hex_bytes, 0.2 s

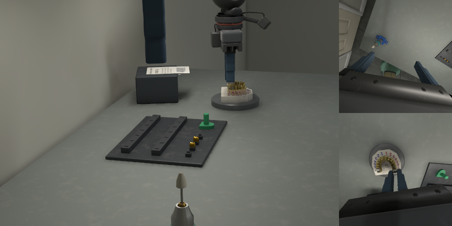R 138 356 1368, 0 100 0, 3 0 -100, 11. L -19 119 627, 0 100 0, -1 0 100, 110. Base. Camera 437, -1 31 95, 100 4 0

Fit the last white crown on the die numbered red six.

8087E78578057FB816FFF800800800800800800000800800800
